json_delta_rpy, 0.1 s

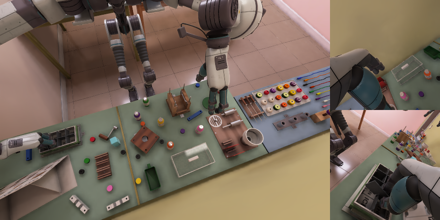R 655 -495 39, -4 8 -100, -11 99 8, 0, tips 21 48 153, 28 68 154, 6 68 154. L 724 238 300, 0 0 -100, -100 0 0, 119, tips 22 14 152, 30 -130 154, 6 -130 154. Base. Camera 957 14 767, -41 12 -91, 27 96 0

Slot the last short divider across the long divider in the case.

{"right": {"thumb": {"thumb_x": -0.2, "thumb_y": -1.0, "thumb_z": -0.7}, "middle": {"middle_x": 0.0, "middle_y": 1.2, "middle_z": 0.1}}}
